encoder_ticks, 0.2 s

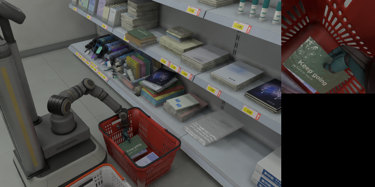R joints -34 91 -46 84 -107 -38 50, 452 -96 84, 1 -76 -66, 0 66 -76, 6, tips 13 34 102, 18 53 104, 3 53 104. Torso joints 9. Base. Camera -286 -1175 1378, 51 65 -56, 79 -61 0
1664,3089,1524,3001,835,1621,2619,6,13,34,102,18,53,104,3,53,104,9,0,0,2048

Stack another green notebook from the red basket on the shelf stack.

1665,3088,1525,3001,835,1621,2618,0,15,47,97,18,43,101,4,46,102,9,0,0,2048
